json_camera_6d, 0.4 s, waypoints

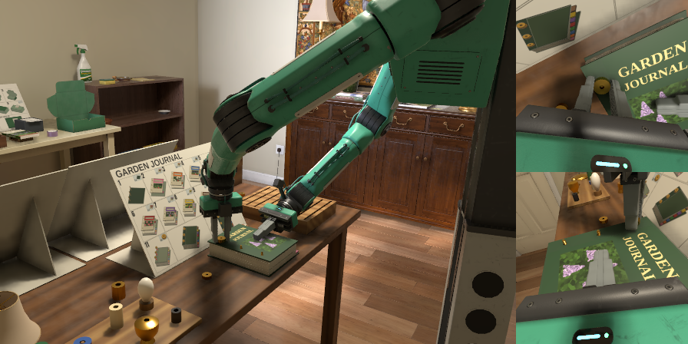R 1 182 1312, -63 49 -61, -76 -20 62, 0. L -104 182 1288, -2 96 30, 92 -9 37, 24. Base. Camera 612, 3 -96 -29
{"right": {"position": [0.001, 0.182, 1.312], "rotation": [-0.180, -0.848, -0.498, -0.759, -0.202, 0.619], "gripper": 0.000}, "left": {"position": [-0.104, 0.182, 1.288], "rotation": [-0.381, -0.281, 0.881, 0.924, -0.093, 0.370], "gripper": 0.024}, "base": [0.000, 0.000, 0.000]}

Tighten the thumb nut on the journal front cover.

{"right": {"position": [0.004, 0.197, 1.320], "rotation": [-0.216, -0.822, -0.526, -0.756, -0.200, 0.623], "gripper": 0.000}, "left": {"position": [-0.105, 0.182, 1.288], "rotation": [-0.381, -0.280, 0.881, 0.924, -0.093, 0.370], "gripper": 0.039}, "base": [0.000, 0.000, 0.000]}
